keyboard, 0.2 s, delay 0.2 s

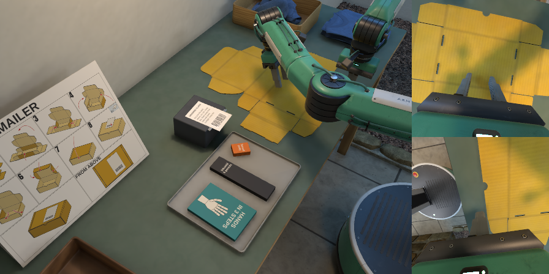R 471 782 935, 1 100 0, -84 1 55, 0. L 266 799 992, 31 93 -21, -58 0 -82, 41. Base. Camera 838, 1 74 67, 100 -1 0

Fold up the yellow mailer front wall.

R> f1
